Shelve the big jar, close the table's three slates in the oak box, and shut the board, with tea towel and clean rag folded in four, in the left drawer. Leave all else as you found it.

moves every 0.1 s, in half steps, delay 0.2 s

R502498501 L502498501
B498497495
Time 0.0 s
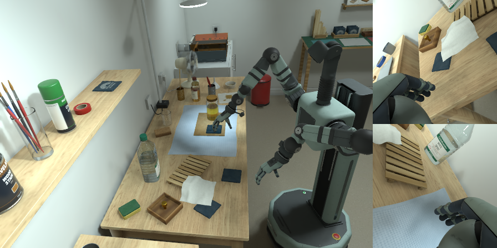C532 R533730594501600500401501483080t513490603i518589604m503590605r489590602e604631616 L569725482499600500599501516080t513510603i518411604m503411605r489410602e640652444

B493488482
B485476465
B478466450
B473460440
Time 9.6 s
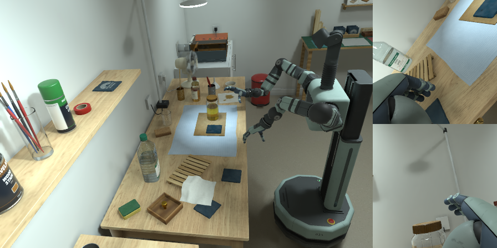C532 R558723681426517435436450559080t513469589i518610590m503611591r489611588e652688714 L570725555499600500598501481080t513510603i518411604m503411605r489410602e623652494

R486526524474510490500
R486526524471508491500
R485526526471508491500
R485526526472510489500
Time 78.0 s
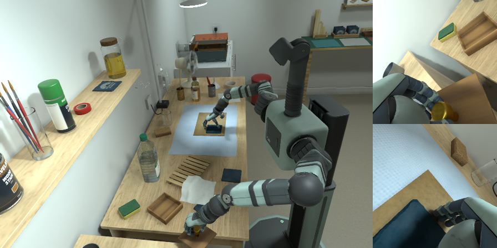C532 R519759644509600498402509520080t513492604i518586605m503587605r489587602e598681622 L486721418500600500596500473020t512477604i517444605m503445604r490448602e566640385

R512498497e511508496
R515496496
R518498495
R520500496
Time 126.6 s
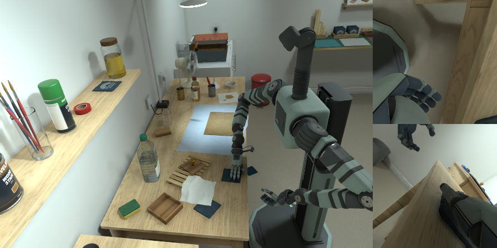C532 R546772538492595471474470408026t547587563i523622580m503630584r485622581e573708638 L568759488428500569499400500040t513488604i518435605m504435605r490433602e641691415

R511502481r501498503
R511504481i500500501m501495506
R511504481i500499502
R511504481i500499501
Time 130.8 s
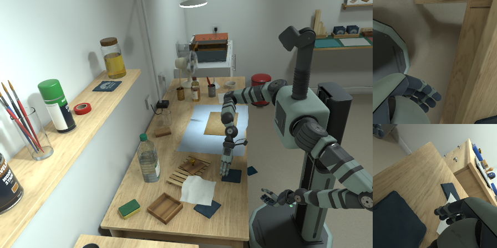C532 R530751531489599499468496405080t516490604i518588605m504590605r489591602e550694623 L568759488428500569499400500040t513488604i518435605m504435605r490433602e641691415

R480506508503500504500t499505501i500501500m500499500r500496500
R478506509503500504500t500515503i500496501m500497501r500494500
R475506510505500504500t500503500i500500499m500498500r500498500
R478508509505500504500t500503500i500497500m500495500r500496500
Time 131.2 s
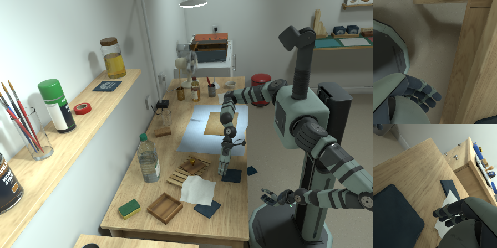C532 R527752532487599501468497405078t513495605i517585606m504587605r489586602e549694622 L568759488428500569499400500040t513488604i518435605m504435605r490433602e641691415

R478508509504500506500t500499499i500499499r500495500
R483512507t500501499i500497499m500496499e503508499
R494520504t500502500i500497500m500495500r500495500e505516498
R502524501t500503500i500496500m500495500r500496500e506518496
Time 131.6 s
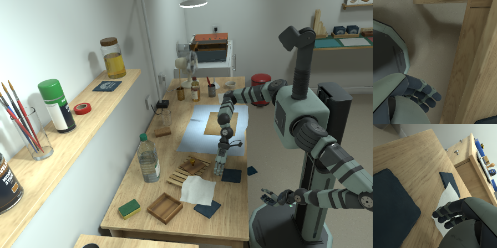C532 R521754534483598504468498405069t513500605i517581606m504582605r489580602e549694622 L568759488428500569499400500040t513488604i518435605m504435605r490433602e641691415

R502520501t500504500m500498500
R502510501t500513500i500492500m500497500r500499500
Rt500499500i501500500m500499500
R502500501t500501500i500499500m500498500
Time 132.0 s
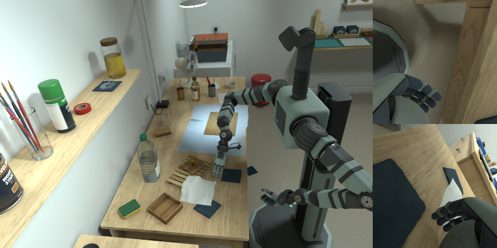C532 R521759534483598504468498405061t513503605i517577605m504578605r489576602e550697622 L568759488428500569499400500040t513488604i518435605m504435605r490433602e641691415

Rt500495499i500502500
hold
hold
hold
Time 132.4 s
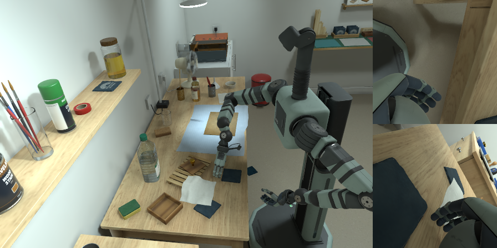C532 R521759534483598504468498405058t513505605i518575606m504576605r489576602e550697622 L568759488428500569499400500040t513488604i518435605m504435605r490433602e641691415

hold
R501500503
R501502503
R502504501
R502504501
R502506501
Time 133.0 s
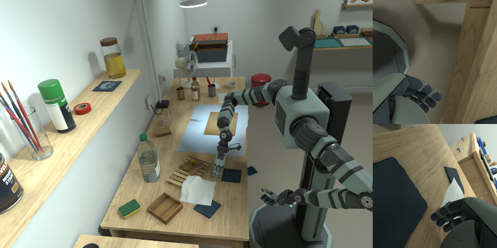C532 R521760534483598504468498405059t513503604i517575606m504576605r489576602e550697622 L568759488428500569499400500040t513488604i518435605m504435605r490433602e641691415

R502506501
R502504501
R501504503
R501504503
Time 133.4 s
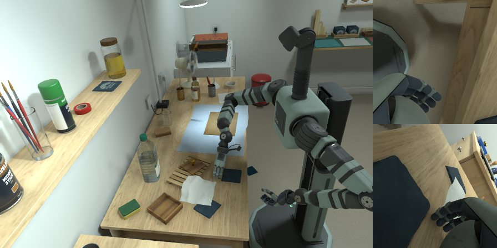C532 R521761534483598504468498405059t513503604i517575606m504576605r489576602e551698622 L568759488428500569499400500040t513488604i518435605m504435605r490433602e641691415

R502504501
R502498501
hold
hold
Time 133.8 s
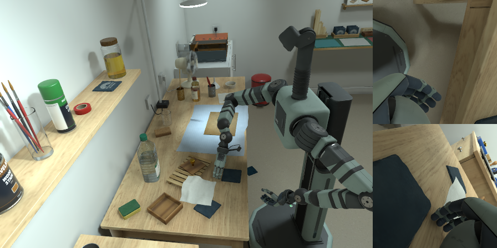C532 R521761534483598504468498405060t513503604i517575606m504576605r489576602e551698622 L568759488428500569499400500040t513488604i518435605m504435605r490433602e641691415

hold
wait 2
R503500499
R506498496
R510498494
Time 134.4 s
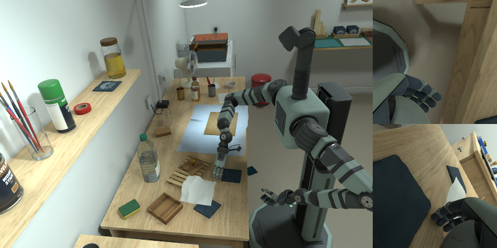C532 R521761534483598504468498405060t513503604i517575606m504576605r489576602e550698622 L568759488428500569499400500040t513488604i518435605m504435605r490433602e641691415

R512498493
R514498494500502500500
R516500494500504500500
R518500495
